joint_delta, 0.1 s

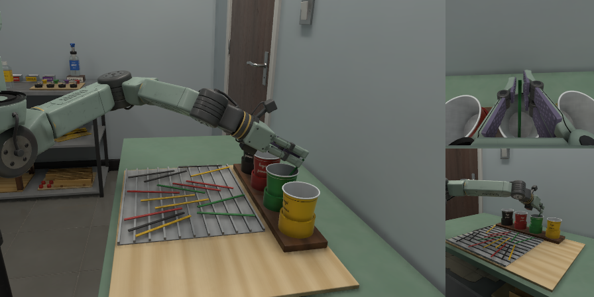R joints -57 100 84 115 135 61 -72, 880 -19 162, 88 -3 -47, -4 -100 0, 13. Torso joints 517. Base. Camera 539 -736 455, 20 92 -35, 98 -20 4

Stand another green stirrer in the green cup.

R495509492501463501517500 B500500500
